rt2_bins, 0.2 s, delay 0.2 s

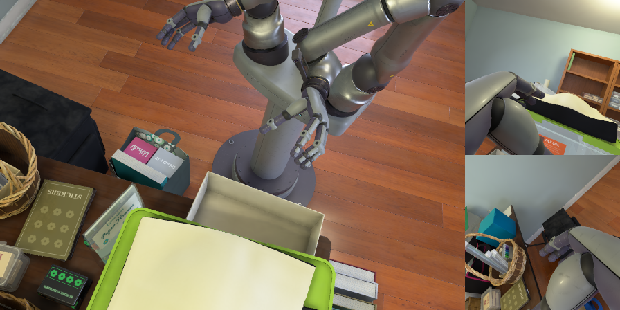R 425 -170 342, 93 14 -34, -1 -91 -41, 100, tips 17 -7 137, 28 109 138, 6 110 138, -17 110 134. L 475 194 347, 92 -14 -36, -31 -84 -46, 106, tips 17 12 136, 28 -115 137, 5 -116 138, -18 -116 134. Camera 927 358 1033, -44 -27 -86, -66 75 10

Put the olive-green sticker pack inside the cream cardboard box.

0 146 130 117 107 135 143 96 128 133 128 127 121 128 128 122 128 129 121 128 118 131 147 131 117 129 0 128 128 128 128 128 128 128 128 128 128 128 128
